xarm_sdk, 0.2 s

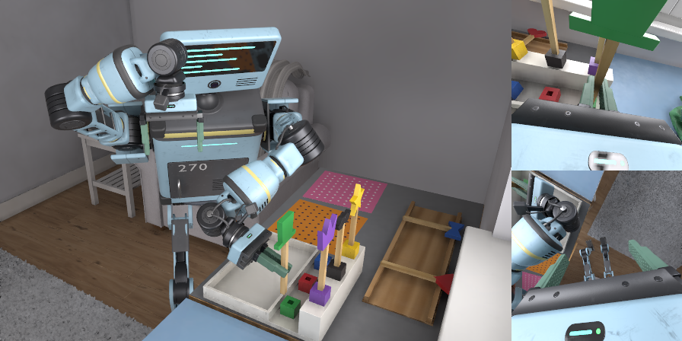R 476 -107 373, 0 0 -100, 0 -100 0, 110. L 659 122 133, 62 71 -33, 75 -66 -1, 11. Base. Camera 1472 -105 774, -89 17 -42, 18 98 1
right.set_servo_cartesian([476.1, -107.2, 372.6, 179.9, 0.0, 0.0])
right.set_gripper_position(850)
left.set_servo_cartesian([659.0, 122.4, 132.6, -178.7, -70.8, 47.6])
left.set_gripper_position(85)
base.move(0.0, 0.0, 0.0)

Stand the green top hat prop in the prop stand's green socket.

right.set_servo_cartesian([476.2, -107.4, 372.5, 179.9, 0.0, 0.0])
left.set_servo_cartesian([668.7, 136.6, 124.7, -179.3, -70.1, 49.2])
left.set_gripper_position(0)
